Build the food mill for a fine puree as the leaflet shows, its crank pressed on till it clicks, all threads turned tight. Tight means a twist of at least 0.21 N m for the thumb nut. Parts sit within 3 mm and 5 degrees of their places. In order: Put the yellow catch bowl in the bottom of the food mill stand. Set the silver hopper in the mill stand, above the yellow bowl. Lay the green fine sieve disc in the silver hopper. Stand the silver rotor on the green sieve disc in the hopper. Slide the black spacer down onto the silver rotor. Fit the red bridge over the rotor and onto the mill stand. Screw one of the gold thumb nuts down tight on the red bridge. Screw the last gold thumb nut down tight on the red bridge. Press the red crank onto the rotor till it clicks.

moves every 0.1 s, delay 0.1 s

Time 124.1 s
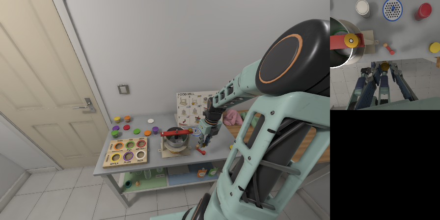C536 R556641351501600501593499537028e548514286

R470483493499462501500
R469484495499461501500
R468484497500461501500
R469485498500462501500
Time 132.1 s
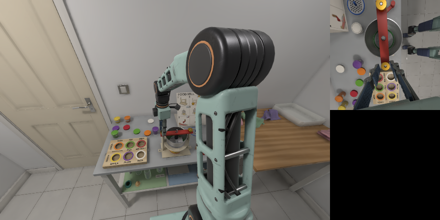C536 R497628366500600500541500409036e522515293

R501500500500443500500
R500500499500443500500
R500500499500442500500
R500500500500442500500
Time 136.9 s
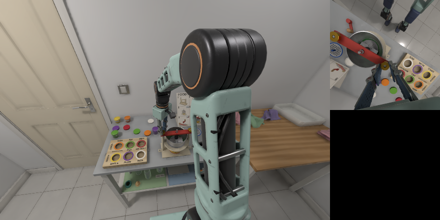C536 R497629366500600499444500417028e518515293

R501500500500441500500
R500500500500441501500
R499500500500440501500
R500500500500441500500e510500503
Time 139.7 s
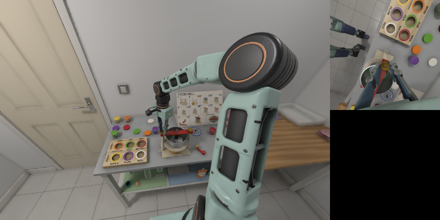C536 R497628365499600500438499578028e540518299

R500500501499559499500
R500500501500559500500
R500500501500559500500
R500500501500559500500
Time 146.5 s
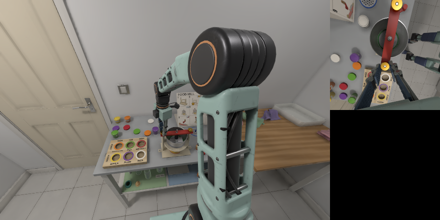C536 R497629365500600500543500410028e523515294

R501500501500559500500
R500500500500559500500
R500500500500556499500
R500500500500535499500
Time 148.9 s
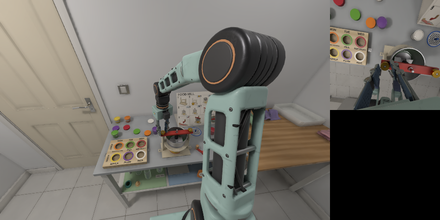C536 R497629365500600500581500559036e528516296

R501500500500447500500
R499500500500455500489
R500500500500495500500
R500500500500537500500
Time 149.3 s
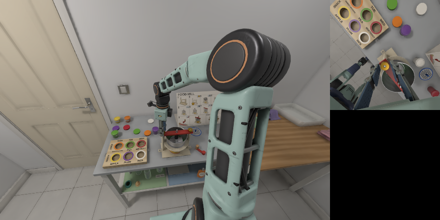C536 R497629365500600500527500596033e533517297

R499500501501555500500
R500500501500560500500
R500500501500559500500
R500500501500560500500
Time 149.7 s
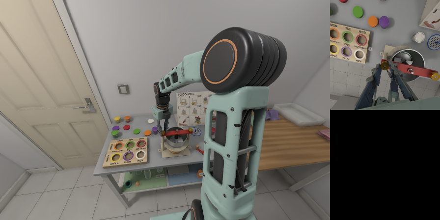C536 R497629365500600500588500547028e529516296

R500500501500560500500
R500500502500559500500
R500500502500560499500
R501500501500559499500
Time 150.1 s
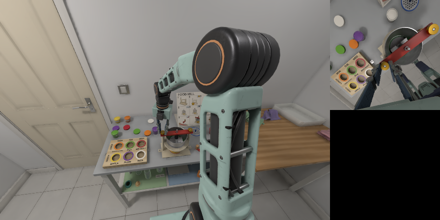C536 R497629365500600499592500460028e525515295

R501500501500560500500
R501500501500558500500e496500498
R501500501500558500500
R501500501500556499500
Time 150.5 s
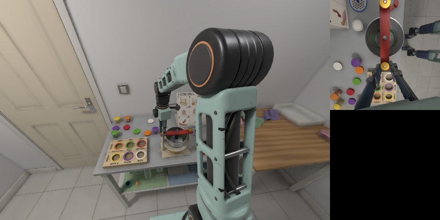C536 R497629365499600499526499404028e522515294

R501500501500535499500
hold
hold
R501500500500500500500
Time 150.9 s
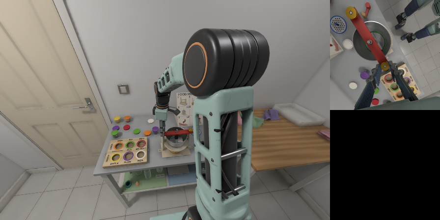C536 R497629365500600499484499401028e520515293

R501500500500500500490
R501500500500502500490
R501500500500504500490
R501500500500507500500
R501500500500510500500
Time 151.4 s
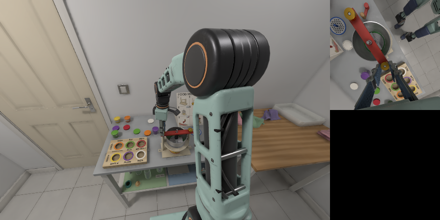C536 R497629365499600499481499402027e520515293

R501500500500511499500
R501500500500511499500
R501500500500511500500
R501500500500511500500
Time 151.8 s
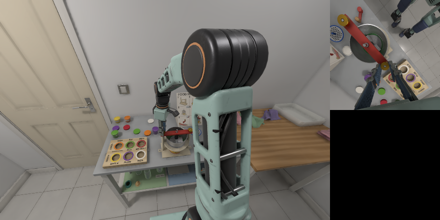C536 R497629365500600499466499406027e519515293

R501500500500511500500
R501500500500511500500
R501500500500511500500
R501500500500511500500
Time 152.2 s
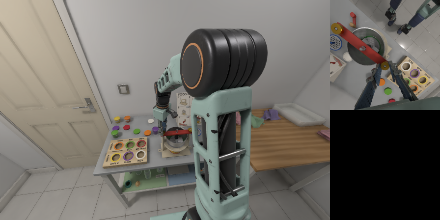C536 R497629365499600500450499413027e519515293

R501500500500511500500
R501500500500511500500
R501500500500511500500
R501500500500511500500
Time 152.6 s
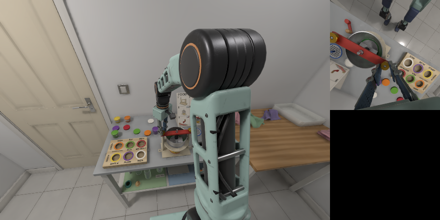C536 R497629365499600500436500423027e518515292

R501500500500511500500
R501500500500511500500
hold
R501500500500502500500
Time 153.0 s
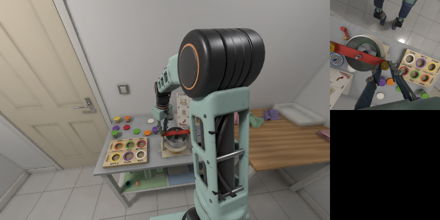C536 R497629366499600500424500435027e518515292

hold
hold
R501500500500502500500
R501500500500504500500
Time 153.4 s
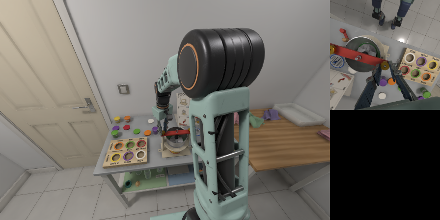C536 R497629366499600500423500436027e518515292

R501500500500507500500
R501500500500510500500
R501500500500511500500
R501500500500511500500
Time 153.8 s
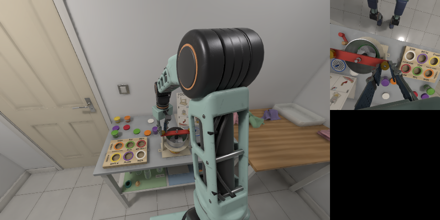C536 R497629366499600500416500445027e517515292

R501500500499511500500
R501500500499511500500
R501500500500511500500e494500498
R500500500500510500500e486500496
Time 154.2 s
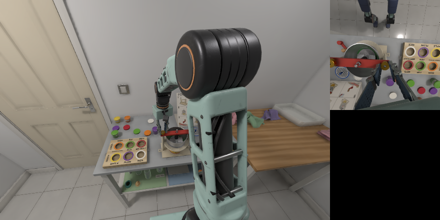C536 R497629365500600500408500460027e516515292

R500500500500506500500
hold
hold
R500499500500481500510
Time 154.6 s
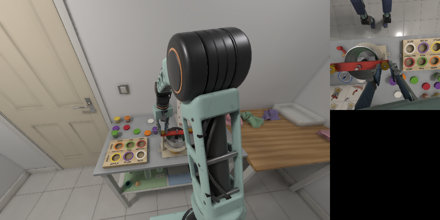C536 R497630366500600500405500469027e513515291

R501499500500461500509
R501499500500454500500
R500500499500453500500
R499500500501453500500
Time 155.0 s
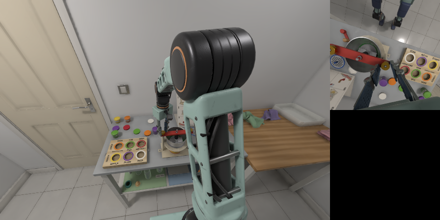C536 R497629366500600500428500430036e514515292

R500500500501454500500
R500500500500453500500
R500500500500460500489
R500500500500495500500
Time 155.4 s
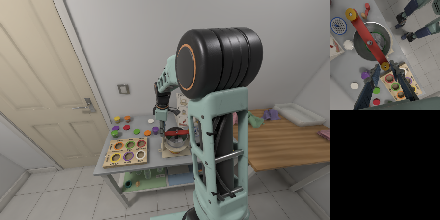C536 R497629365500600500491500400036e517515292

R500500500500529500500
R499500500500528500500
hold
hold
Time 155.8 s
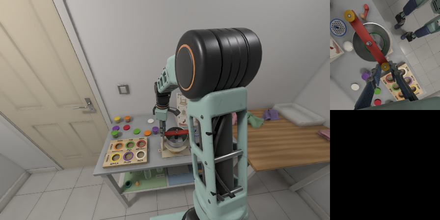C536 R497629365500600500477500403028e516515292

hold
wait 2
R499500501500502500490
R499500501500505500490
R500500501500508501490
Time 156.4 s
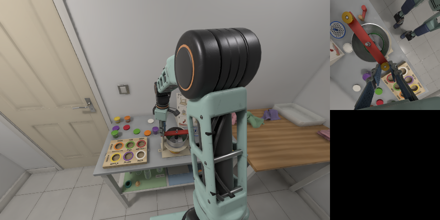C536 R497629365500600500475500403028e516515292

R500500501500510501500
R500500501500511500500
R499500501500511500500
R499500501500512500500
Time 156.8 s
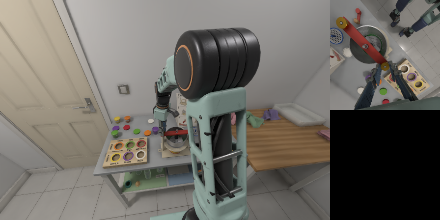C536 R497629365500600500462500408027e516515292

R500500501500512500500
R500500501500511500500
R500500501500511500500
R500500501500512500500
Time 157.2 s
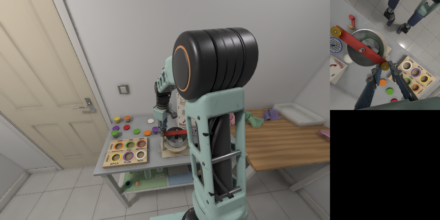C536 R497629365500600500447500415027e515515292

R500500501500512500500
R500500501500511500500
R500500501500511500500
R500500501500512500500
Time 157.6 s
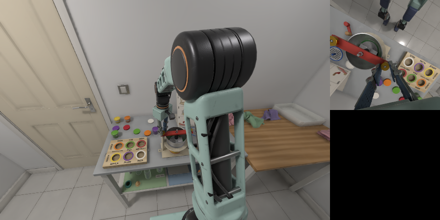C536 R497629365500600500433500426027e514515291

R500500501500512500500
R500500501500511500500
R500500501500510500500
R500500501500507500500
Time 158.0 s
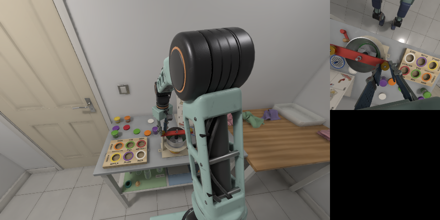C536 R497629365500600500421500438027e514515291

hold
hold
R500500500500502500500
R500500500500505500500
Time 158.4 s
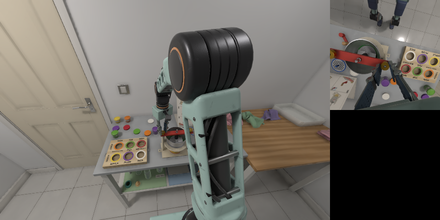C536 R497629365500600500418500443027e513515291

R500500500500508500500
R500500500500510500500
R500500500500512500500
R501500500500512500500
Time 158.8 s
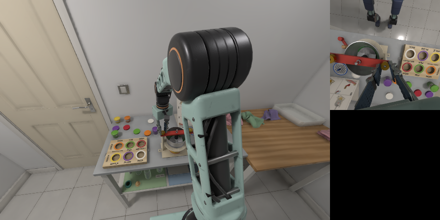C536 R497629365500600500412500452027e513515291

R501500500500512500500
R500500500500511500500
R500500500500500500500
hold
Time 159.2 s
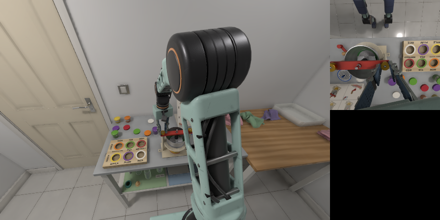C536 R497629365500600500406500467027e512515291

hold
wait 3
R500500500500501500500
R500500500500504500500
R500500500500506500500
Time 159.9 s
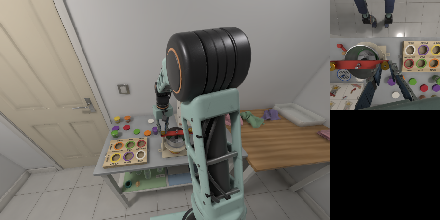C536 R497629365500600500407500464027e513515291

R500500500500506500500
Re495500499
hold
hold
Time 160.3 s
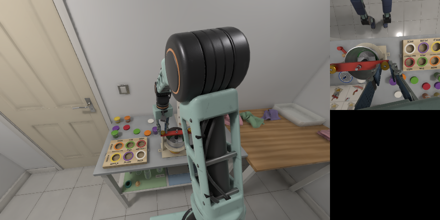C536 R497629365500600500405500469027e511515291

hold
R500500500500502500515
hold
hold
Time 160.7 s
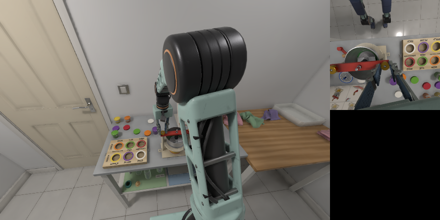C536 R497629365500600500404500470032e511515290

hold
hold
hold
R500492500
R501484500
